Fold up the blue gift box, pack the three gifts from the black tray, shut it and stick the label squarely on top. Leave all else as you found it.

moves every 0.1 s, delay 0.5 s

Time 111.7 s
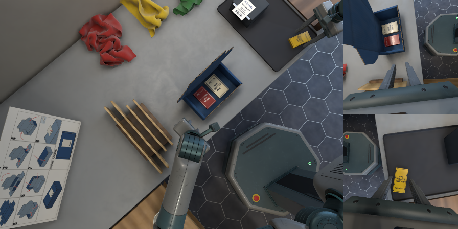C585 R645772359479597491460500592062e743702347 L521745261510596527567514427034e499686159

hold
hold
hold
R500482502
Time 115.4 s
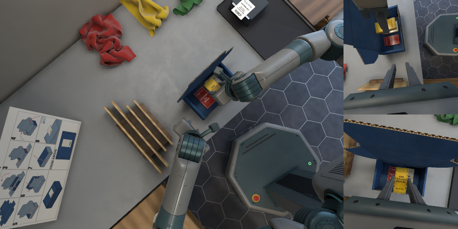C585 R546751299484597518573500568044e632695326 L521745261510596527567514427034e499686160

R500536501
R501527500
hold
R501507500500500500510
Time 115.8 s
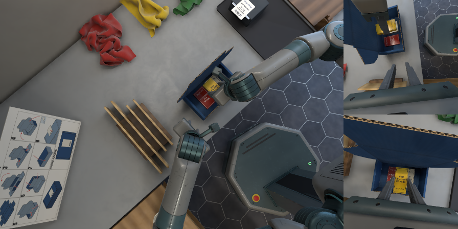C585 R544757300484597518573500568044e632698325 L521745261510596527567514427034e499686159

hold
hold
hold
hold
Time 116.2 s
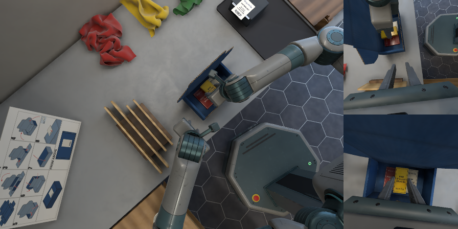C585 R544767301484597518573500568044e632703324 L521745261510596527567514427034e499686159

hold
hold
hold
R502476499
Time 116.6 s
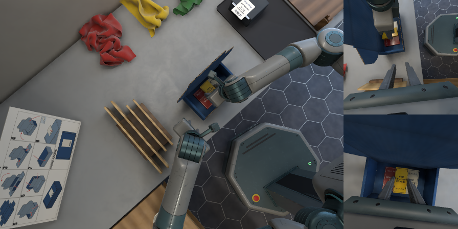C585 R544769301484597518573500568044e632705324 L521745261510596527567514427034e499686159

R503455500500500501496
R510442505500497502500e506468514
R520446511500492503493e519470524
R535459520500484504500
R547473527500477505493
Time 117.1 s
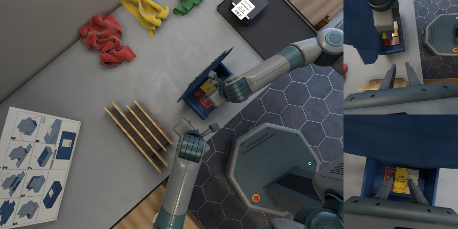C585 R544769301484597518573500568054e632705324 L521745261510596527567514427034e499686159

R553483533500472506500 L502500501
R553489535500468507500 L504501503499500501500
R542493534500462508500 L507505506498500502500
R531497533500456509500 L510508511496499504500
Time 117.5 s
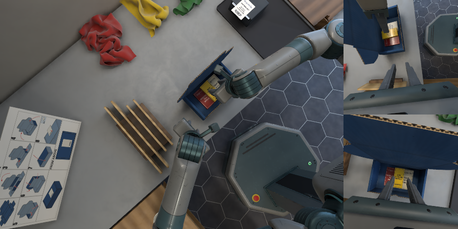C585 R548752303480597517568501573043e638695331 L521745261510596527567514427034e499686159

R520500532501452510500 L512511514495499505500
R514501532501450511500 L514512516495499506500
R511501531501450511500 L514513517495499506500
R510501530501451512500 L515513517495499506500
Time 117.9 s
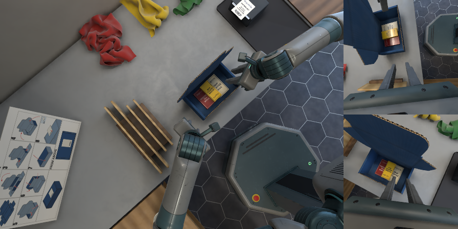C585 R562748312470595510545505589036e654695342 L521746262510596527567514427034e499686160

R510501529500452512500 L515512517495498506500
R511501529500452512500 L515512517494498506500
R510501524500459510500 L512510514495499505500
R507499516501473507500 L508506509
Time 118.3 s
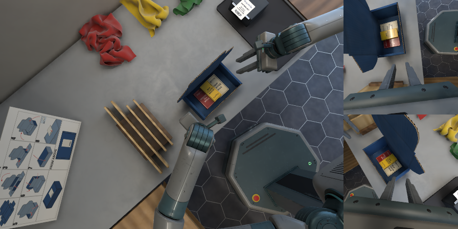C585 R569748322460591492496507600036e675699350 L525749266505597522567514427034e497688168

L504502504499500502500
R502498501501495502500
hold
L502499500
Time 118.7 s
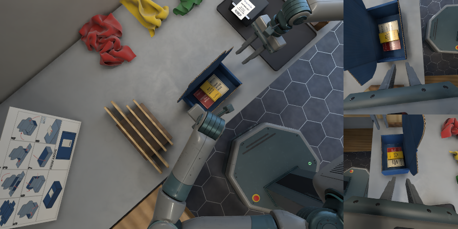C585 R572749332459586471446503584036e683703351 L529754271498599517568514427034e496691181

hold
R495500507 L500501501498500500500
R482499519e478493496 L498503503495500499500
R471499530 L496505505491500498500
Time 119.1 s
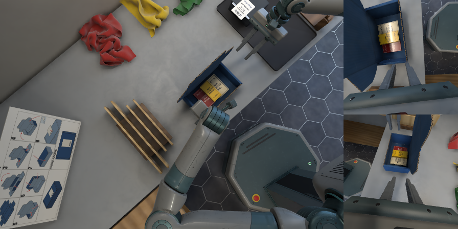C585 R573748334461585464432500573036e683704351 L530755273496599515567514427034e496692187

R463499536 L496507506489499497500
R463499532498501502500 L496508505490499497500
R466498521496501505500 L498508504492500497500
R472499507494501508500 L499509502495500499500
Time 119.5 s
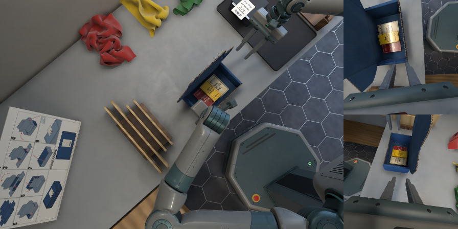C585 R571749336461585464432500573036e681704351 L530755273496599513567513427034e496692188

R476499494492501511500 L501510501
R482499489492501511500 L501509500499500500500
R489498491494500508500
hold
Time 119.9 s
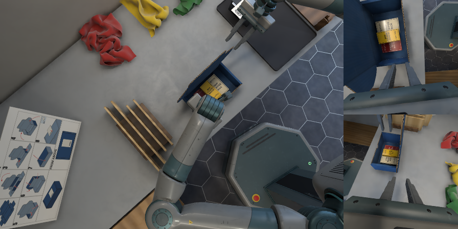C585 R559749346460583462432501573036e668701347 L528758275499600503568502427034e496693195

hold
hold
hold
hold
